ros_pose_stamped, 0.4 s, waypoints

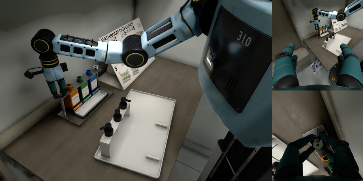R 585 -281 1011, -1 -1 -100, 50 -87 0, 14, tips 18 -15 131, 19 15 131, -19 15 131, -19 -15 131. L 326 284 1237, 37 -85 -37, -93 -37 -8, 112, tips 19 66 131, 19 -66 131, -19 -66 131, -19 66 131. Base. Camera 337 321 1506, -9 -77 -63, -100 7 5
right_pose: {position: {x: 0.5848, y: -0.2805, z: 1.0114}, orientation: {x: 0.966, y: 0.259, z: -0.004, w: 0.003}}
right_gripper: {position: 0.0140}
right_thumb: {thumb_x: 0.0183, thumb_y: -0.0152, thumb_z: 0.1311}
right_index: {index_x: 0.0186, index_y: 0.0151, index_z: 0.1311}
right_middle: {middle_x: -0.0186, middle_y: 0.0148, middle_z: 0.1311}
right_ring: {ring_x: -0.0186, ring_y: -0.0150, ring_z: 0.1311}
left_pose: {position: {x: 0.3260, y: 0.2844, z: 1.2373}, orientation: {x: 0.672, y: -0.480, z: 0.484, w: 0.288}}
left_gripper: {position: 0.1117}
left_thumb: {thumb_x: 0.0186, thumb_y: 0.0661, thumb_z: 0.1310}
left_index: {index_x: 0.0186, index_y: -0.0661, index_z: 0.1310}
left_middle: {middle_x: -0.0186, middle_y: -0.0661, middle_z: 0.1310}
left_ring: {ring_x: -0.0186, ring_y: 0.0661, ring_z: 0.1310}
base: {forward: 0.0000, left: 0.0000, turn_left: 0.000}

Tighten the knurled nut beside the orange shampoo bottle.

right_pose: {position: {x: 0.5843, y: -0.2814, z: 1.0113}, orientation: {x: 0.702, y: 0.712, z: -0.003, w: 0.000}}
right_gripper: {position: 0.0143}
right_thumb: {thumb_x: 0.0183, thumb_y: -0.0153, thumb_z: 0.1311}
right_index: {index_x: 0.0186, index_y: 0.0156, index_z: 0.1311}
right_middle: {middle_x: -0.0186, middle_y: 0.0143, middle_z: 0.1310}
right_ring: {ring_x: -0.0186, ring_y: -0.0152, ring_z: 0.1311}
left_pose: {position: {x: 0.3262, y: 0.2843, z: 1.2373}, orientation: {x: 0.673, y: -0.480, z: 0.483, w: 0.289}}
base: {forward: 0.0002, left: 0.0000, turn_left: 0.000}
